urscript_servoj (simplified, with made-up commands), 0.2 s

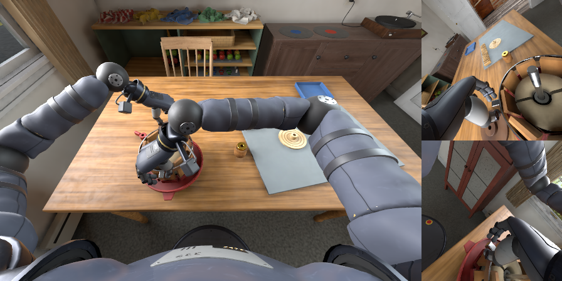R joints 80 8 -85 111 87 -61 -8, 300 150 152, 0 0 -100, -33 94 0, 23, tips 15 28 125, 24 67 125, 6 66 125, -10 40 66, -21 39 60. L joints 63 51 -58 104 92 -70 -25, 512 161 152, -1 0 -100, -33 95 0, 25, tips 15 -26 124, 24 -66 125, 6 -66 125, -10 -40 66, -21 -40 60. Torso joints 617. Base. Camera 124 1 570, 60 1 -80, 2 -100 0
right: servoj([1.3915, 0.1338, -1.4757, 1.9369, 1.5118, -1.0572, -0.1362])
right: rq_move(194)
right: set_thumb([0.015, 0.028, 0.125])
right: set_index([0.024, 0.067, 0.125])
right: set_middle([0.006, 0.066, 0.125])
right: set_ring([-0.010, 0.040, 0.066])
right: set_little([-0.021, 0.039, 0.060])
left: servoj([1.0995, 0.8903, -1.0069, 1.8174, 1.5994, -1.2264, -0.4364])
left: rq_move(189)
left: set_thumb([0.015, -0.026, 0.124])
left: set_index([0.024, -0.066, 0.125])
left: set_middle([0.006, -0.066, 0.125])
left: set_ring([-0.010, -0.040, 0.066])
left: set_little([-0.021, -0.040, 0.060])
set_torso([0.617])
set_base([0.000, 0.000, 0.0000])

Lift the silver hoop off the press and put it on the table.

right: rq_move(215)
right: set_thumb([0.015, 0.032, 0.125])
right: set_index([0.024, 0.063, 0.125])
right: set_middle([0.006, 0.061, 0.125])
right: set_ring([-0.010, 0.040, 0.067])
left: rq_move(208)
left: set_thumb([0.015, -0.029, 0.124])
left: set_index([0.024, -0.062, 0.125])
left: set_middle([0.006, -0.061, 0.125])
set_base([0.000, 0.000, 0.0004])
